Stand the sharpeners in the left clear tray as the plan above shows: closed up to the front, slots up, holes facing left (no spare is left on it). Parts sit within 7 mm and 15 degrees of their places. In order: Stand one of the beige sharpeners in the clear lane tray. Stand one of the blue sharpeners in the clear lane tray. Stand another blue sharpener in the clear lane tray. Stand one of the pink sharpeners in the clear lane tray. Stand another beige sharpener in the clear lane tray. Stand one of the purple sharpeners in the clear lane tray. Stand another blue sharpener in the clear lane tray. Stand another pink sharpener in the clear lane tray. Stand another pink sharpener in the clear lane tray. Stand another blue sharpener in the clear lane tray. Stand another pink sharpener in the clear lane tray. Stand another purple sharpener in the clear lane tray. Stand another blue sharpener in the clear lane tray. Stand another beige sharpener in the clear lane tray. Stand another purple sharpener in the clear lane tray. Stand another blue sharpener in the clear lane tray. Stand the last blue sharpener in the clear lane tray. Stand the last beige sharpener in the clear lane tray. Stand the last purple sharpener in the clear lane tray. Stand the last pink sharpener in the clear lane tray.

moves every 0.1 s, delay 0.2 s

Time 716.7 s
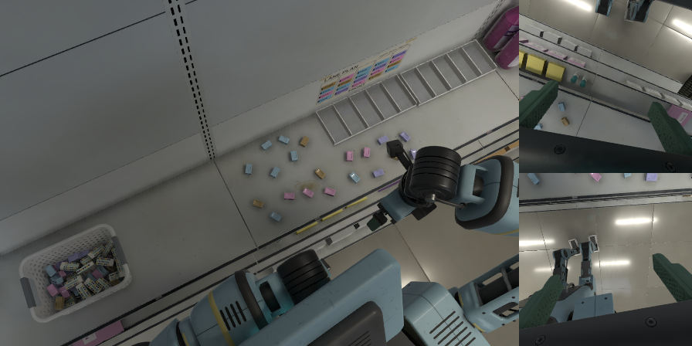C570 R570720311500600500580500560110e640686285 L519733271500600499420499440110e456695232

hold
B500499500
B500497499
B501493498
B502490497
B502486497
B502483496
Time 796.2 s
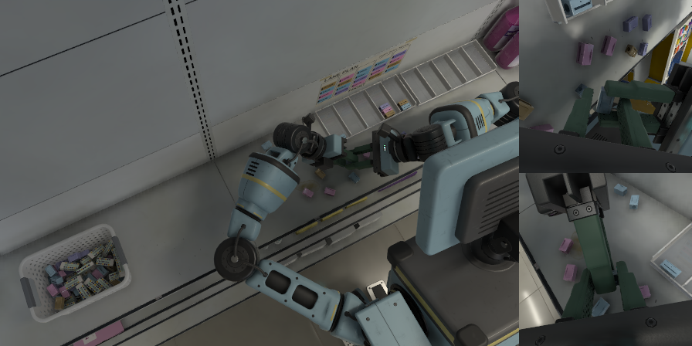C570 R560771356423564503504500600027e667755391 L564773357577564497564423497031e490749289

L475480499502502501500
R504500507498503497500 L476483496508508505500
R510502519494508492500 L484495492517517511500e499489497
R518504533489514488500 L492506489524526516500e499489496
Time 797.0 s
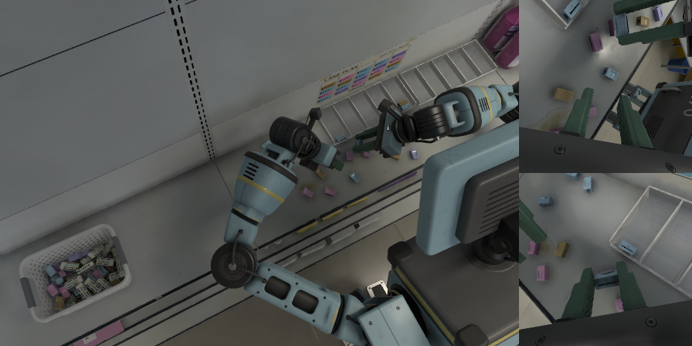C570 R568774372439579507529514595027e672752392 L552769351556583496566452442031e489743286

R529506553491528481500 L498513485517543521500
R529505552493529482500 L498513485514544521500e504493507
R529505551496528482500 L498513485510545521500e505493509
R524504542498523485500 L498510487507540519500e505494509
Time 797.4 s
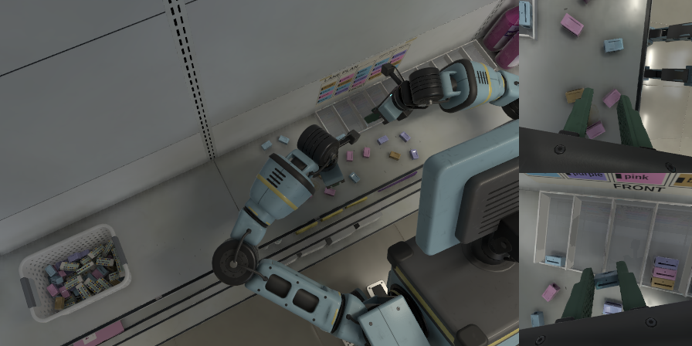C570 R581776395468594512568514572027e673746392 L551775345527596498524491403031e489742287

R515503528499516490500 L498508491503531515500e504495508
R507501514500509495500 L499504494501519509500
R503500505 L500502497500508504500
hold
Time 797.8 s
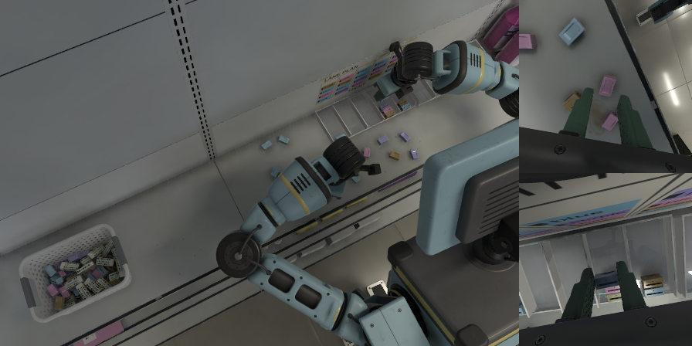C570 R590778411491599514588501548027e670741391 L550779340501600500472500404031e491739291

hold
hold
R499502501 L501505500
R499503501 L501511500
R499505500 L502516500
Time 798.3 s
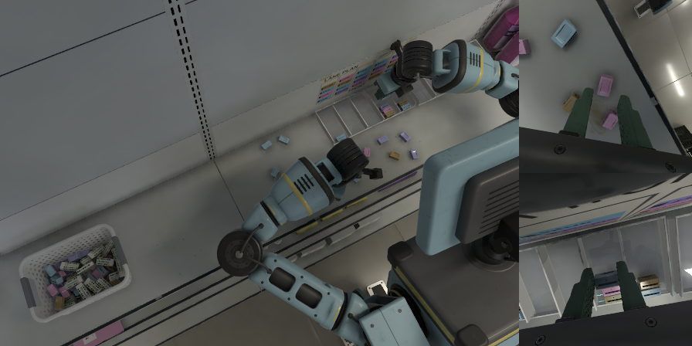C570 R590778411491598515588501547027e669741391 L550779340500600500468500405031e492739292

R498507500 L501518500
R499512500 L501516500
R500515499 L500511500
R501516499500500499500 L500505501
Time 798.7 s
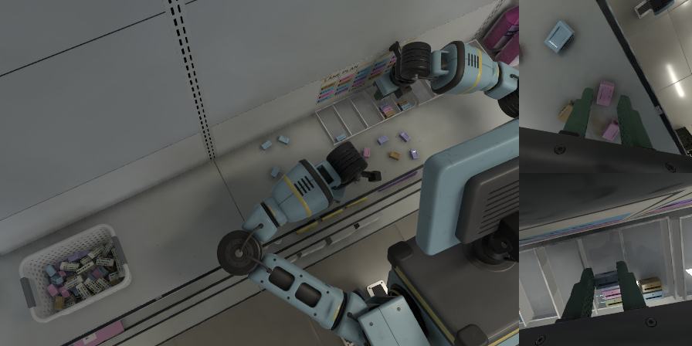C570 R590780411491598515588501547027e669742391 L551785340500600500469500405031e491742292

R501515499 L500502500
R501511499
R501506499
hold
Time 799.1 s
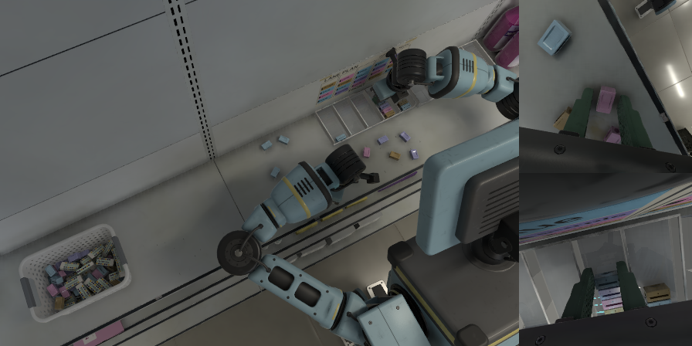C570 R590786411492599515588500547027e670745392 L551788340500600500469500405031e491744292

hold
hold
R500500500500500500500
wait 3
R500500500500500500510 L500500500500500500482
R500500500500500500503
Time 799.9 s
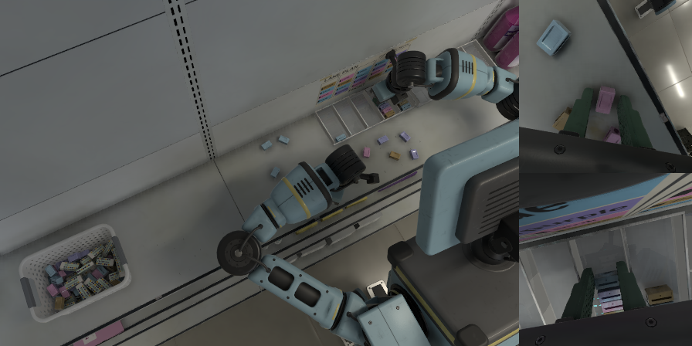C570 R590787411492599515588500547027e670746392 L551788340500600500469500405031e491744292

hold
hold
hold
R500500500500500500496 L500500500500500500496
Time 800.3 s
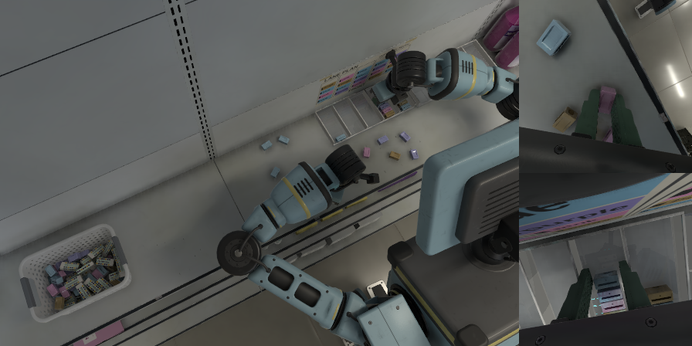C570 R590787411492599515588500547034e670746392 L551788340500600500469500405016e491744292

hold
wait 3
R500495500 L500492500
R500488500 L500484500
R500478500 L502477502500495497500
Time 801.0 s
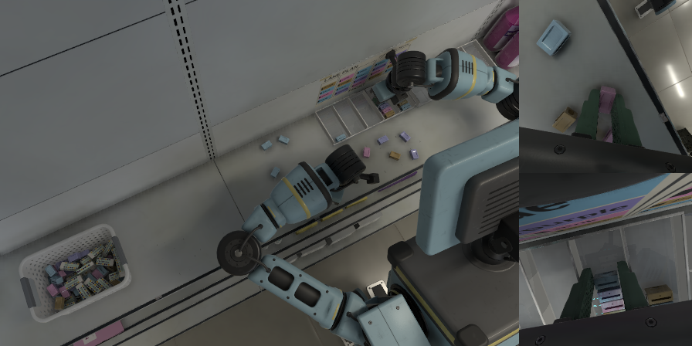C570 R590787411492599515588500547030e670746392 L551788340500600500469500405016e491744292

R500472498500499500500 L504476504499487494500
R497473492500495502500 L506483508497475488500
R492480483501490506500 L509492512495463482500
R486488469502482511500 L511496514491457480500e496508494
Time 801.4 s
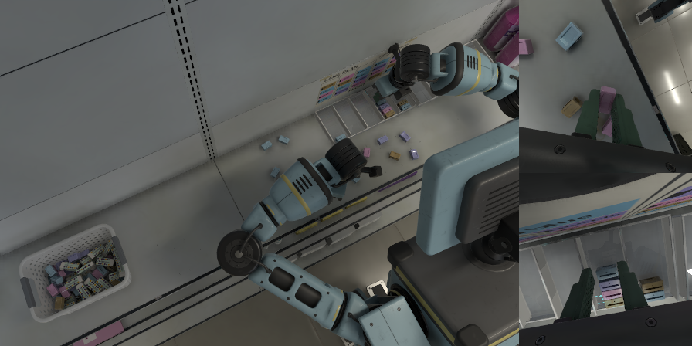C570 R590779410492598515588500548030e669742391 L552780340504600499477500403016e492740292

R480492456503475515500 L512496514488456479500e496507493
R478493449505472517500 L512496514484457479500e497508495
R478492447507472519500 L511496515481458479500e497509495
R477493447509472519500 L511496515477459479500
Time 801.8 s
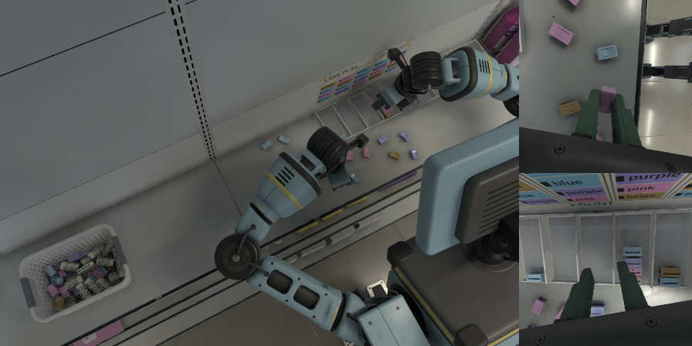C570 R584773398474595514572510568030e673742392 L556777346532595497534486407016e490743290

R477492448511473519500 L511495515474461480500
R477492448513474520500 L510495514472465481500
R479492449514476519500 L509495513473470482500
R483493458512482516500 L507496509480479487500
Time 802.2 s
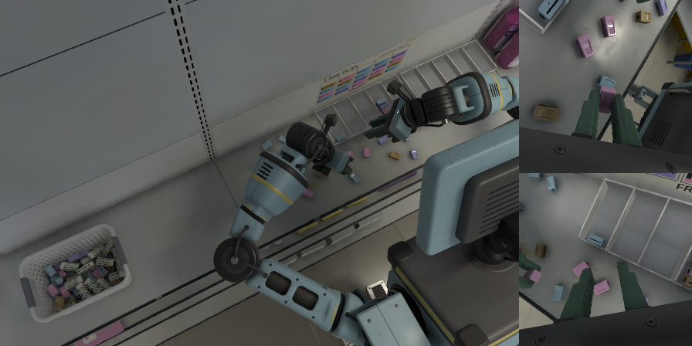C570 R574769375444582509535514593030e675748392 L561775352561579496569445453016e490747289

R488494470509487512500 L504498505489488492500
R494497485504493506500 L501499502495495497500
R498499496501498502500 L500500501
hold
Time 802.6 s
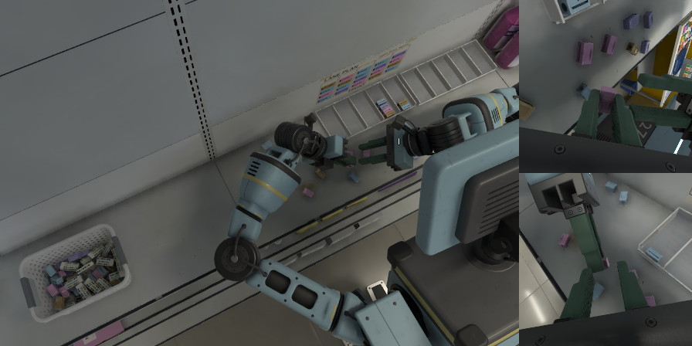C570 R567766357425566503506501600030e673752392 L564773356576565496565424495016e490750289

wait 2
R500500500
R498502500500500500514
R495505500
R491509501
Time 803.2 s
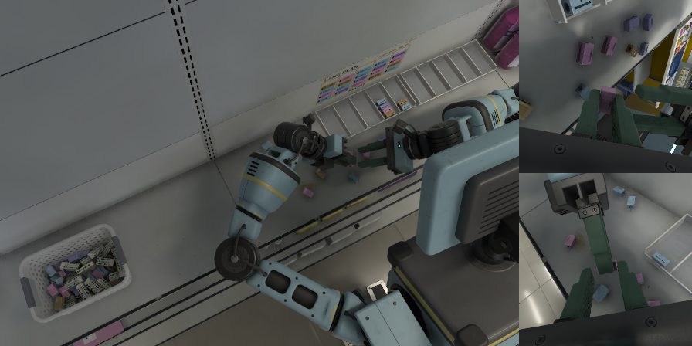C570 R566765356423564503504500600030e673753392 L564773356576564496564424497016e490750289

R487513501
R487513501
R490509501
R494505500
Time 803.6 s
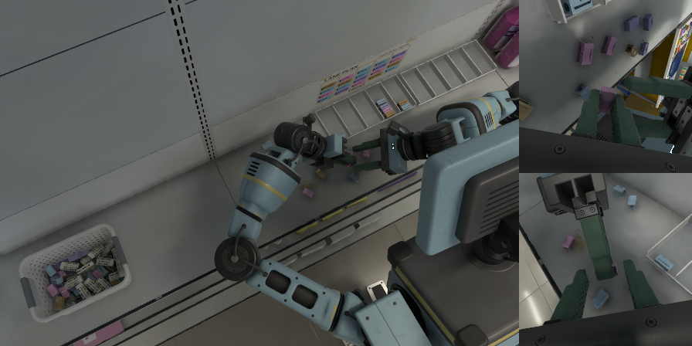C570 R563769356423564503504500600044e670755391 L564773356576565496565424497016e490750289

hold
hold
hold
R500500500500500500481
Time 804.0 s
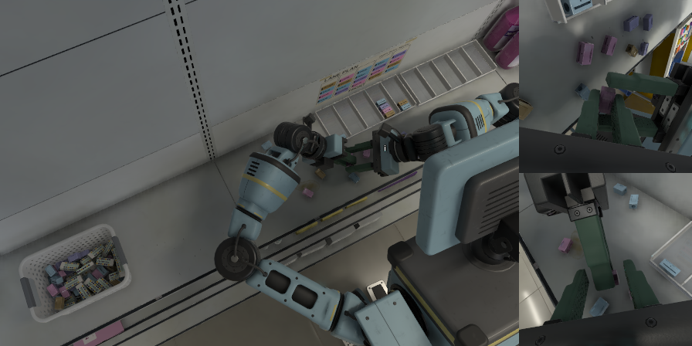C570 R560772356423564503504500600044e668756391 L564773356576565496564424497016e490750289

hold
hold
hold
hold
R500500500500500500495
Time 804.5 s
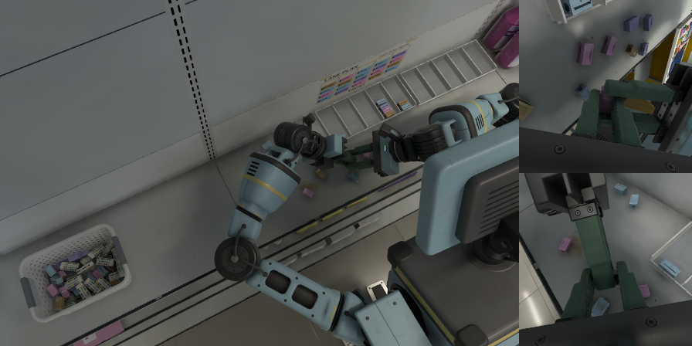C570 R560772356423564503504500600028e668756391 L564773356576565496564424497016e490750289

hold
hold
L500500500500500500515
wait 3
L496497500
L490491500
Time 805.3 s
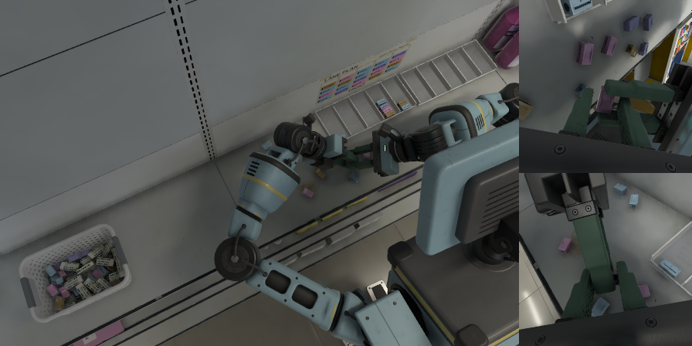C570 R560772356423564503504500600028e668756391 L564773356576565496564424497031e490750289

L482484500501501500500
L475479501503502501500
R505501508498503497500 L478483502510509503500
R514502520494508493500 L489493503520519507500
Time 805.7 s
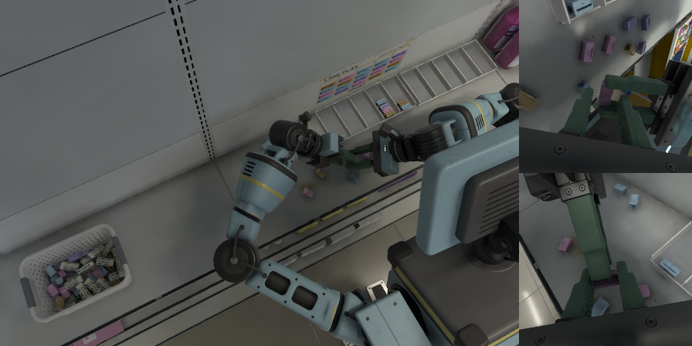C570 R560772356423564503504500600028e668756391 L560770357576565496564424496031e489749288

R524504533490513488500 L500502504527528510500e505495510
R533505544488518484500 L506507505531534512500
R537505550487521483500 L507509505532537513500
R538506551488523482500 L508510506531540513500
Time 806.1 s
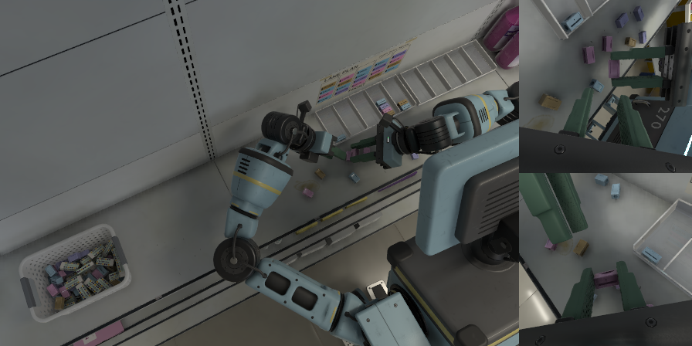C570 R565773364430572505515507599028e672754392 L554766358570572496565435461031e490746290

R538506550490524482500 L508509506529541513500
R538505551491525483500 L507509505527543512500
R538504551493526483500 L507509505525544512500e510497515
R538505551495526483500 L507509505522545513500
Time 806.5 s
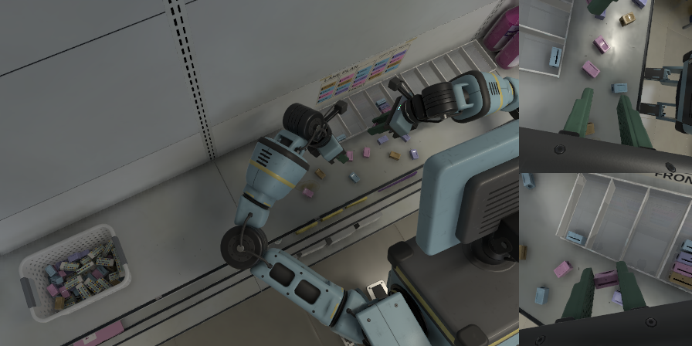C570 R581775386454588510549516586028e680749392 L558770360553585497534475409031e494747297

R535504546496524485500 L507508505520546513500
R531504540498522487500 L507509505517547513500
R522501529500516490500 L507508505515548514500
R511501514500508495500 L507508505513549514500
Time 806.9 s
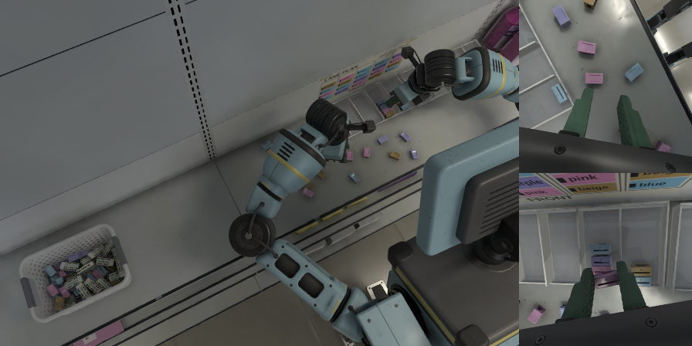C570 R598778407481597513580508560028e682745392 L561774362535594498470509405031e499746304

R503500504 L506508505510549513500e514492515
L507507505507550513500e514480513
L506506505505544512500e513481511
L505505504503534509500
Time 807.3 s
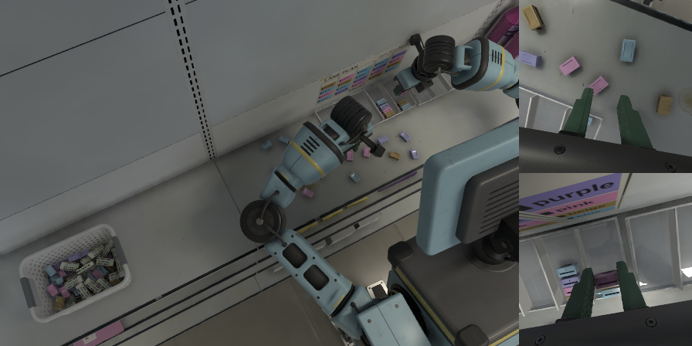C570 R604778415492599515588500547028e682743392 L564777364515599499413512452031e505744311

L502503502501521506500
R499501500 L500501501500509503500
hold
hold
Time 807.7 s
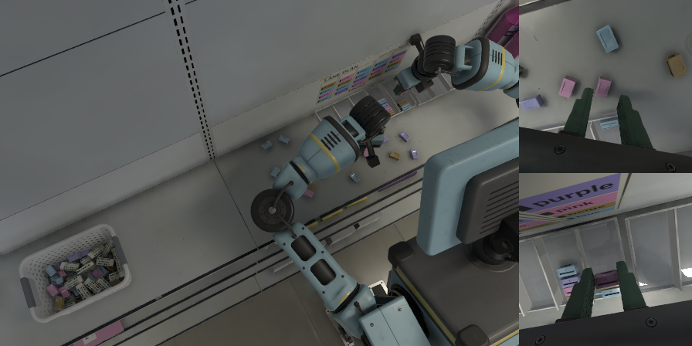C570 R604778415491598515588501547028e682743392 L566779366500600500400500502031e510739314

hold
R500501500 L502505500
R500503499 L504509500
R500505498 L504514499
R500507498 L502517500
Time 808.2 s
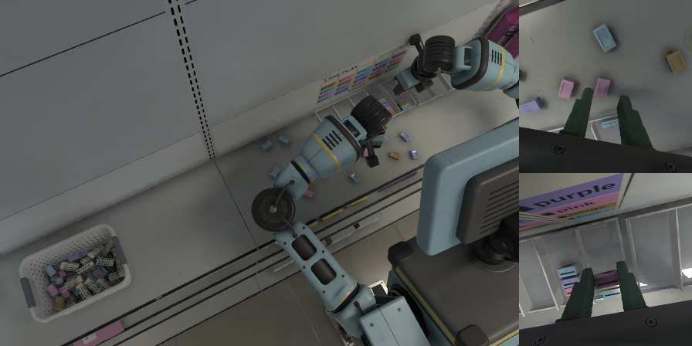C570 R604778415491598515588501547028e682743392 L566780366500600500400500504031e510739315

R501511498 L500517500
R501515498 L500513500
R501516498 L500507500
R501514498
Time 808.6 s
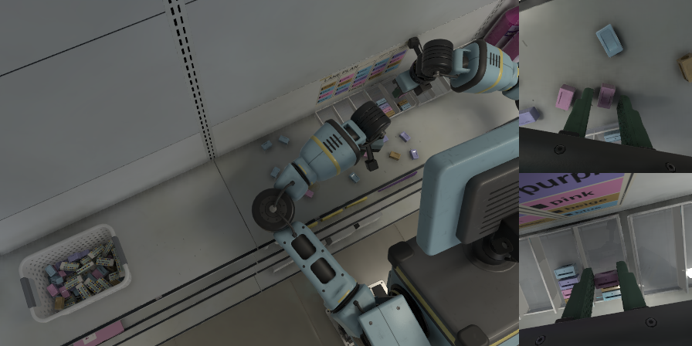C570 R604781414491598515588501547028e683745392 L567787366500600500400500504031e510743315

R501510499
R501506500 L500500500
R500503500
hold
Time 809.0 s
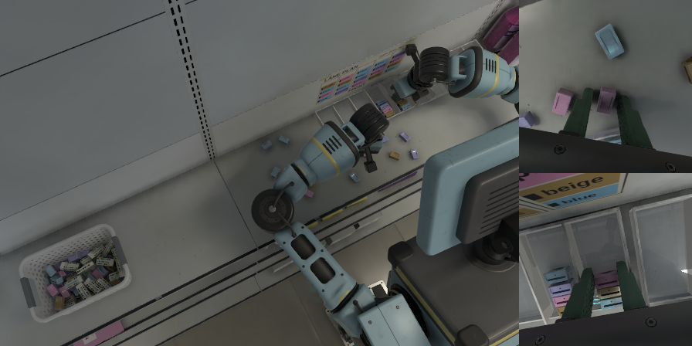C570 R604787413491599515588501547028e684748392 L567788366500600500400500503031e510744315

R500502500500500499500
hold
R500500500500500500500
hold
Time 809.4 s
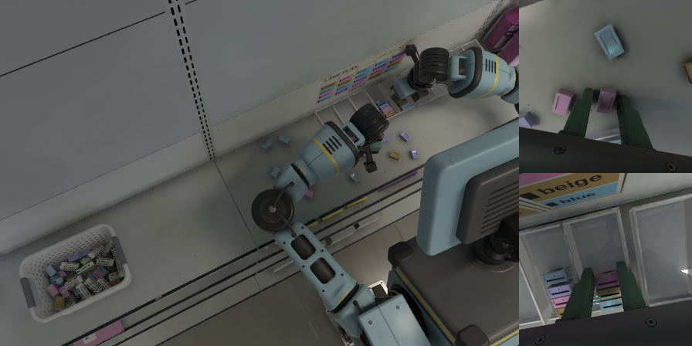C570 R604787413491598515588500547028e684748392 L567788366500600500400500503031e510744315

hold
L500500500
R500500500500500500510 L500500500500500500482
R500500500500500500503
hold
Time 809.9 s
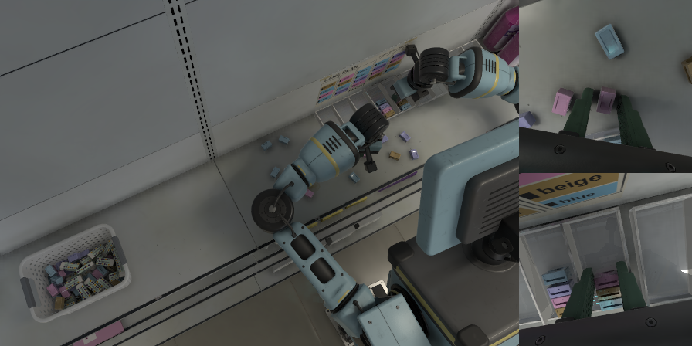C570 R604787413491598515588501547030e684748392 L567788366500600500400500503031e510744315

hold
hold
L500500500500500500496
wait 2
R500494500 L500493500
R500487500 L500485500
R500478499 L500478499500495498500
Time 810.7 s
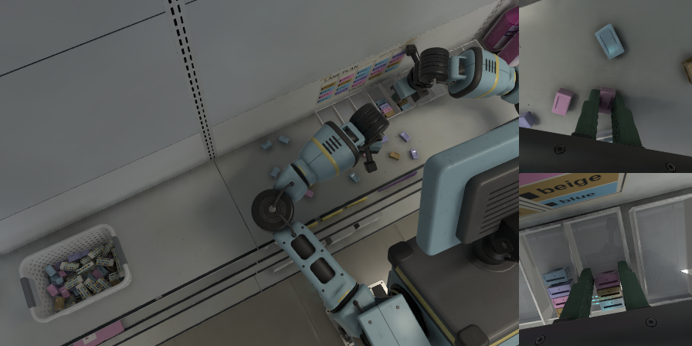C570 R604787413491598515588501547031e684748392 L567788366500600500400500503016e510744315

R500473499 L500477498499487496500
R500475500 L499483497498474493500
R500482500 L499491496497462490500
R500491500 L499497495495455487500
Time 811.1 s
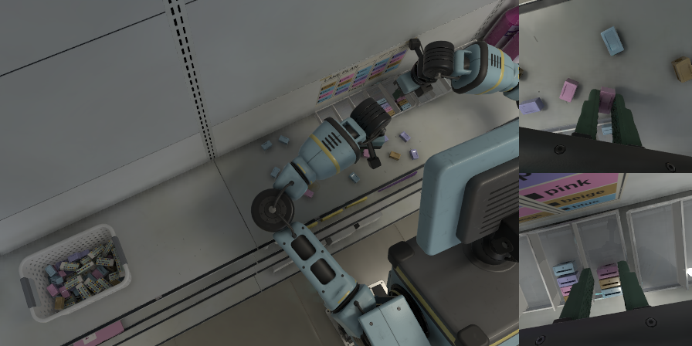C570 R604779413491598515588501547031e683744392 L567780366503600500400503495016e510740315

R499496499 L499498495492452487500
R495499494500497501500 L499499495489452487500e486505485
R490498486501492504500 L499498495487453487500e486503484
R481497471502484509500 L498498494485454487500
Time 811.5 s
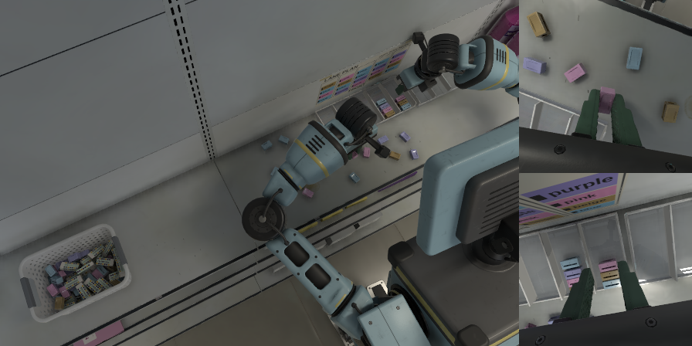C570 R604774413491598515588501547031e682742392 L566778364520598498424514437016e505743310

R473496458502477514500 L499497495483455487500
R468494451504474516500 L499497495481455487500
R466494450506474517500 L499497495478456487500
R465493449508474518500 L498497495476458487500e489503484
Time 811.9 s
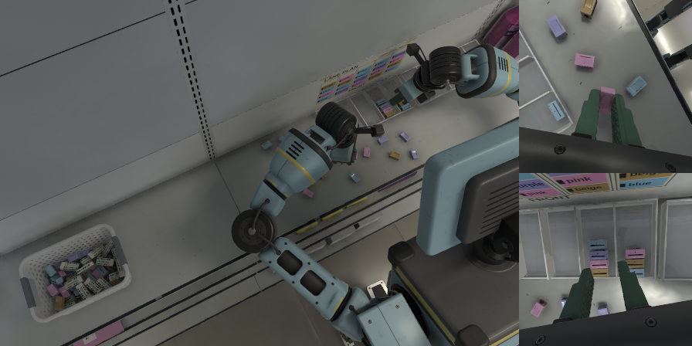C570 R596773402476596514575509565031e683744392 L566777362539592497484504401016e499745303

R466493449509474518500 L498497495474459487500e490501485
R467493449511475518500 L498497495472460488500
R467492449512477518500 L498497494470462488500
R469492452513479517500 L498497495468464488500
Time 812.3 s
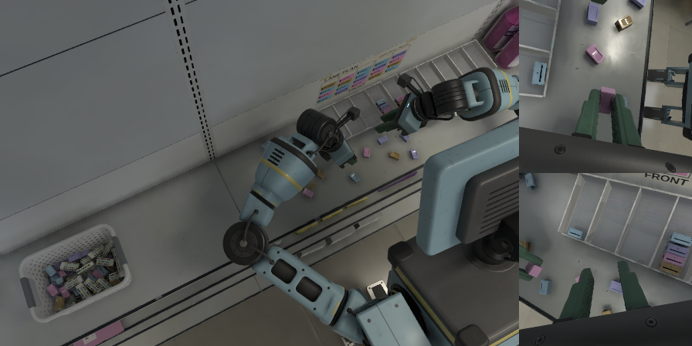C570 R582770380448585509541515590031e681749392 L565775359557582497543467416016e494746297

R473494459512482515500 L498497495468466488500
R483496473508489510500 L499497496473473490500
R492498487503495505500 L499498497480481493500
R498499496501498502500 L500499499489490496500
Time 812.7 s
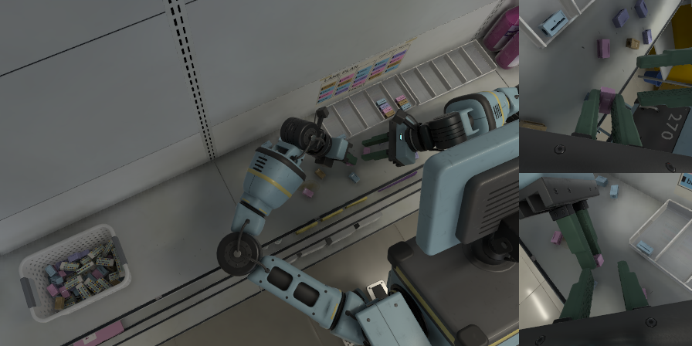C570 R569766360427568504509503600031e674754392 L564774357572570496566431471016e491748291

hold
hold
hold
R497503501500500500513
